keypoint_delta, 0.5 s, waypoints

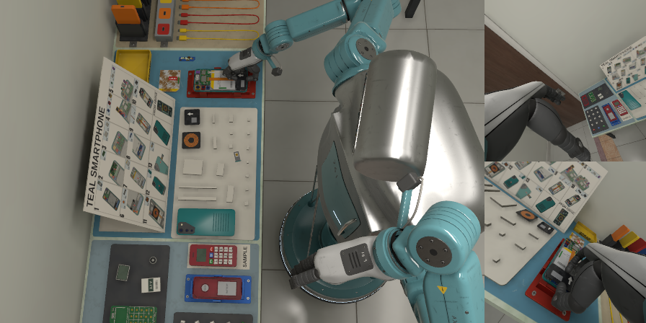R -54 1441 745, -2 99 -14, -100 -1 7, 14, tips 17 26 107, 17 67 108, 6 45 65. L 111 813 99, 0 100 0, 97 0 24, 96, tips 15 12 123, 21 -106 124, 4 -106 125. Base. Camera 2296, -3 95 32, 100 4 0

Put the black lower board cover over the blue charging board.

R500503502486500500515500498t500504499i501495498m500500500 L500500500 B500500500
